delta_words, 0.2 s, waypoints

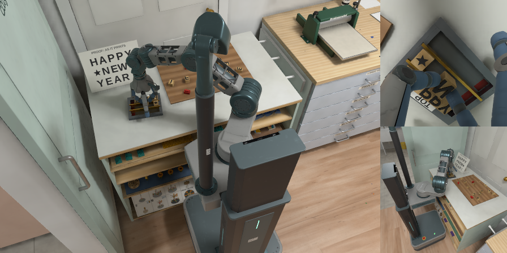R -275 1149 1084, 0 100 -1, -98 0 -18, 18, tips 0 -19 156, 97 0 156, 0 18 157, -109 0 151. Base. Camera 1206, -4 78 62, 100 5 0

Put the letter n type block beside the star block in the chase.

R down 8 away 2 tipnear 5 cw 1 tipright 1 close 15t500513494i500500500m500478488r500500499 B500500500
